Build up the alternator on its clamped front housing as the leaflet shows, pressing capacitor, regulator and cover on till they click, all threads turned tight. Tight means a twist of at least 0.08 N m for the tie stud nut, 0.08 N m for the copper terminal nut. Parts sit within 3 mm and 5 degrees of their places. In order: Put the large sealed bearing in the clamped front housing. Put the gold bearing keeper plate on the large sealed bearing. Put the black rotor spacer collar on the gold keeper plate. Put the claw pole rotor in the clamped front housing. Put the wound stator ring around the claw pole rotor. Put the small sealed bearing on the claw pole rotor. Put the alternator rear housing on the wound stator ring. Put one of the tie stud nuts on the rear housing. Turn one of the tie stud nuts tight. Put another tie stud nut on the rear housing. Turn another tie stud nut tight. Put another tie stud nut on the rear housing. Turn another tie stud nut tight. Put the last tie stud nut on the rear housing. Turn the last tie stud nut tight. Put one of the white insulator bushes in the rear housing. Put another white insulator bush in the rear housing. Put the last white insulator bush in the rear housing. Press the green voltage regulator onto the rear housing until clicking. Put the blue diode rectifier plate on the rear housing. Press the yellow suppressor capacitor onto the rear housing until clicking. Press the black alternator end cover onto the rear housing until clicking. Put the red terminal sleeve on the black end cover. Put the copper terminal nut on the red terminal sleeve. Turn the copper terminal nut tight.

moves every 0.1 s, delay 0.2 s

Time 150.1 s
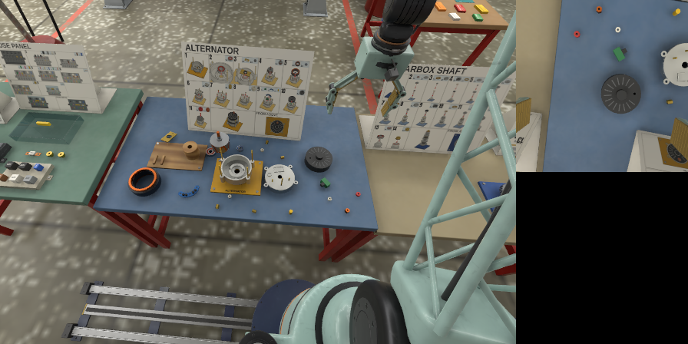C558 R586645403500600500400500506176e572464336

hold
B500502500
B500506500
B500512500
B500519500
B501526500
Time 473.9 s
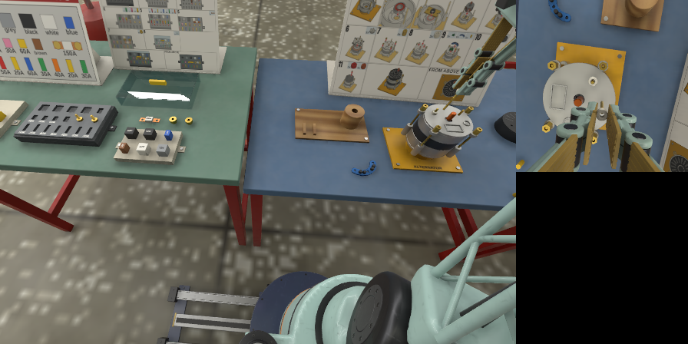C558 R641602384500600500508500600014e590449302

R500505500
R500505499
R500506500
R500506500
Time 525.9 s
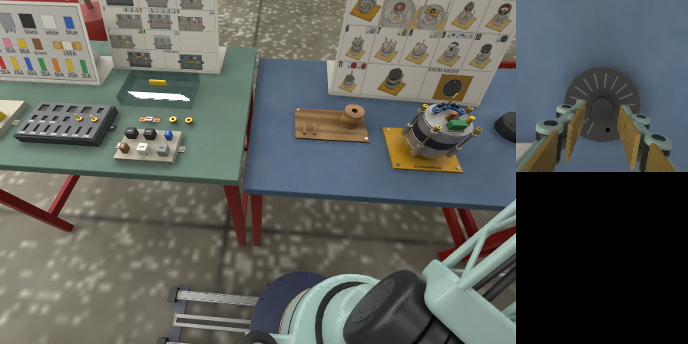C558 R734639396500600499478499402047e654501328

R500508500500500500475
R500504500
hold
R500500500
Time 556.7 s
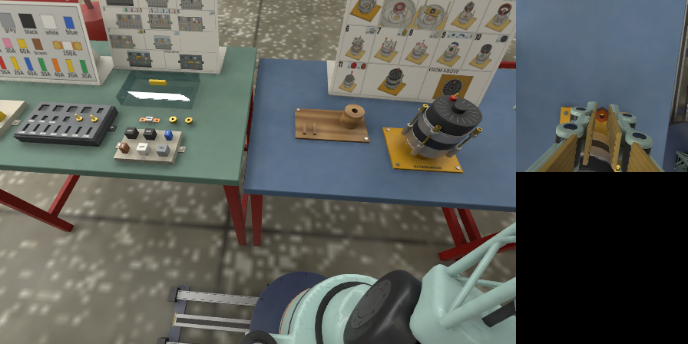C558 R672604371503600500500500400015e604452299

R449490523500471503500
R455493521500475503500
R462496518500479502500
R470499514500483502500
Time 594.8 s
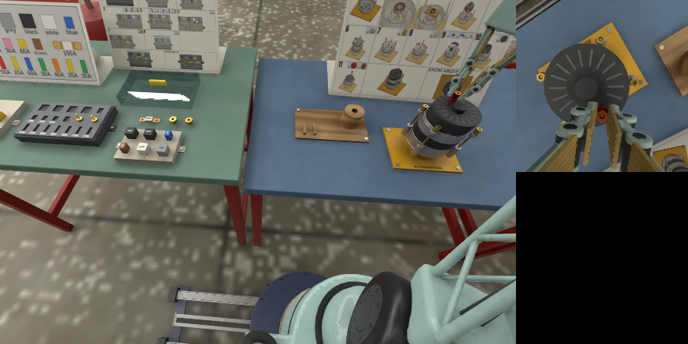C558 R640606384500600501440500580015e591450303

R500500500501542500500
R500500500500542501500
R500499500501542501500
R500500500501542501500
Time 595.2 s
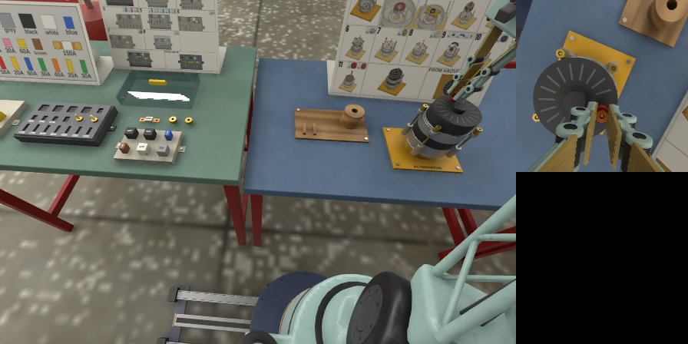C558 R641606384501600501498499600015e591450303

R500499500501542500500
R500499500500543500500
R499499500500542501500
R500499500501542501500
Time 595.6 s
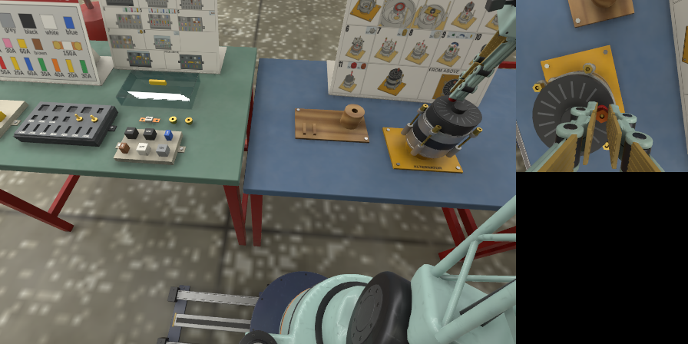C558 R641606384501600501556499583015e591450303

R500499500501542501500
R500499500500541500500
R500499500500537500500
R499499500500531500500
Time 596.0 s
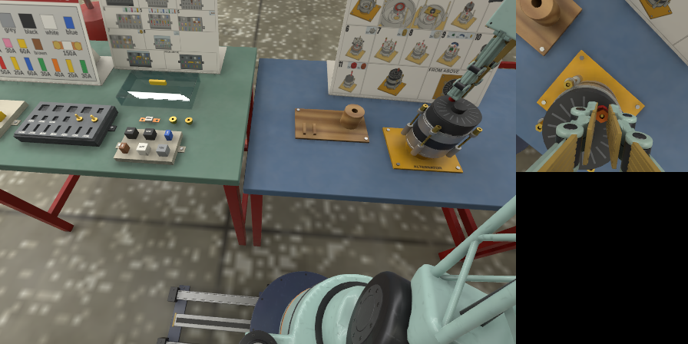C558 R640606384500600501594499535015e591450303

R500499500501525501500
R500499500500519501500
R499499499500514500500
R499500500500509500500
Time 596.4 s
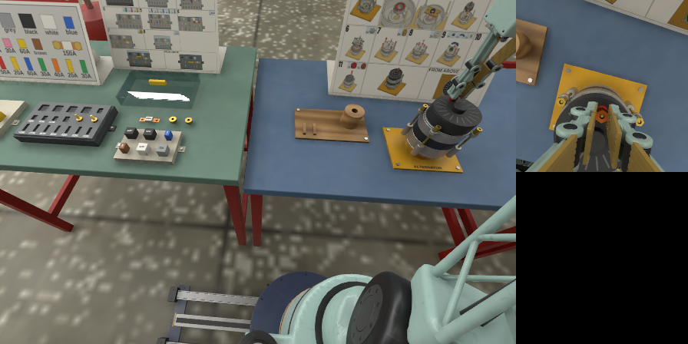C558 R641606385500600501600500499015e591450303

R499499499500505500500
hold
hold
hold
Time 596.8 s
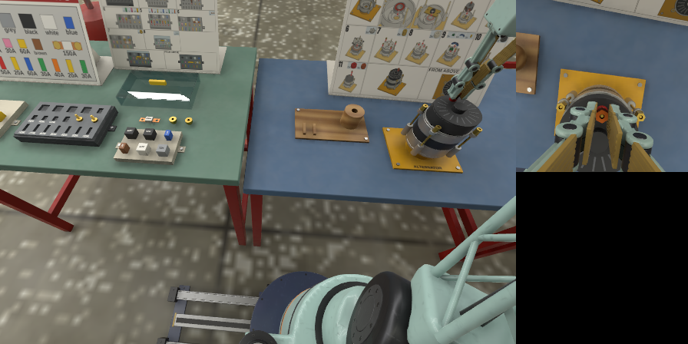C558 R641606384501600501600499491016e591450303

hold
hold
hold
hold
hold
R499500500500501500510
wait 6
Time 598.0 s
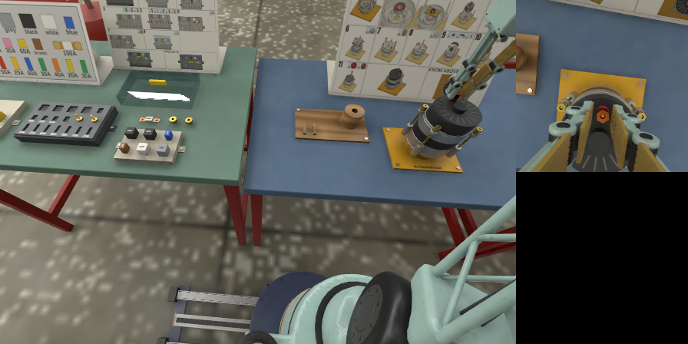C558 R640606384501600501600499491026e591450303

hold
R500494500
R500487500500500500524
R500475499
R500468500
R499466500
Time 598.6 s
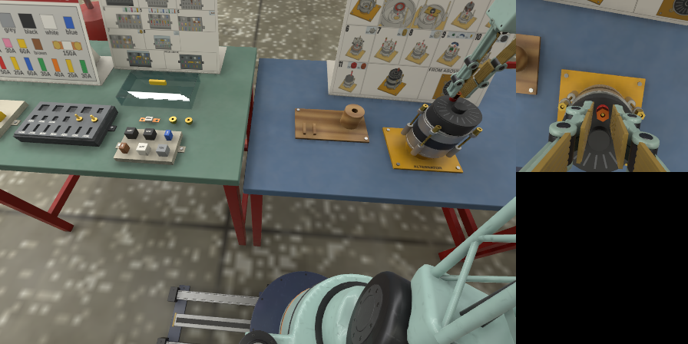C558 R640602384501600501600499490026e589448300

R500472500
R500480500
R501488500
R500495500
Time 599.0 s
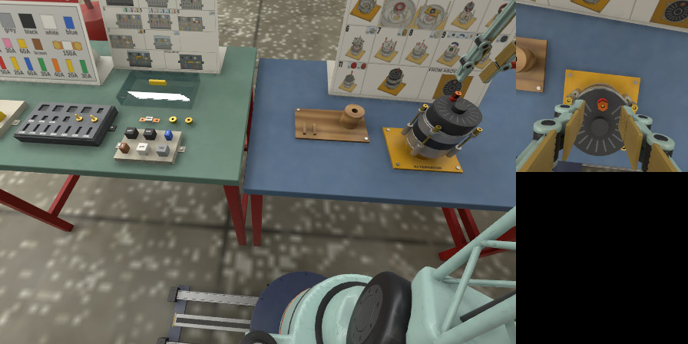C558 R640589384501600502600499490050e586446295

hold
hold
hold
hold
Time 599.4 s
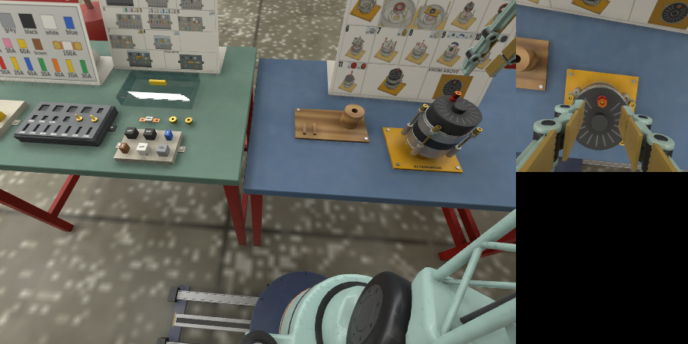C558 R640587384501600501600499491050e586446295

hold
hold
hold
hold
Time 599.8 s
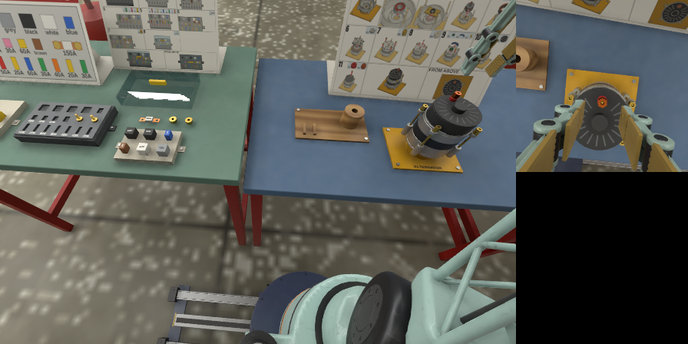C558 R640587384501600501600499491050e586446295

hold
hold
hold
hold
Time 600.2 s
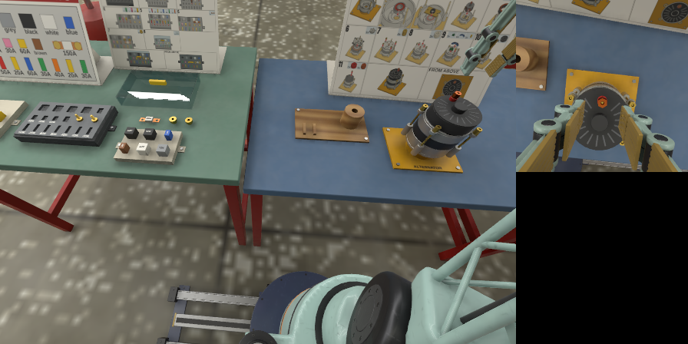C558 R640587384501600501600499491050e586446295

done
